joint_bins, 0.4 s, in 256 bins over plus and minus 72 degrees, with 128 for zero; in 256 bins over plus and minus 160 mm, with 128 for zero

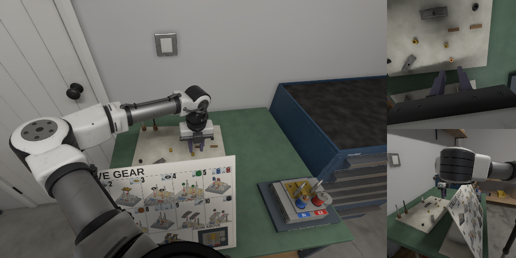R joints -46 98 96 112 -95 -82 -66, 694 -81 116, 0 0 -100, 0 -100 0, 29. Torso joints 683. Base. Camera 251 -11 657, 71 -10 -70, -13 -99 0

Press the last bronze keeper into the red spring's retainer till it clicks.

129 127 131 128 130 131 128 66 127 128 128 128
